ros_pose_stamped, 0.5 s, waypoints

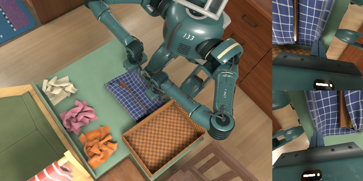R 306 -50 49, -7 0 -100, 100 -1 -7, 2. L 310 125 44, -7 -1 -100, -100 -1 7, 2. Base. Camera 734 437 1212, -28 -31 -91, -79 61 4
right_pose: {position: {x: 0.3058, y: -0.0501, z: 0.0487}, orientation: {x: -0.710, y: -0.704, z: 0.022, w: 0.024}}
right_gripper: {position: 0.0017}
left_pose: {position: {x: 0.3102, y: 0.1254, z: 0.0436}, orientation: {x: 0.710, y: -0.703, z: -0.024, w: 0.028}}
left_gripper: {position: 0.0016}
base: {forward: 0.0000, left: 0.0000, turn_left: 0.000}

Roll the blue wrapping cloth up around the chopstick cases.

right_pose: {position: {x: 0.3320, y: -0.0509, z: 0.0788}, orientation: {x: -0.708, y: -0.701, z: 0.058, w: 0.060}}
right_gripper: {position: 0.0002}
left_pose: {position: {x: 0.3331, y: 0.1255, z: 0.0710}, orientation: {x: 0.708, y: -0.701, z: -0.059, w: 0.063}}
left_gripper: {position: 0.0002}
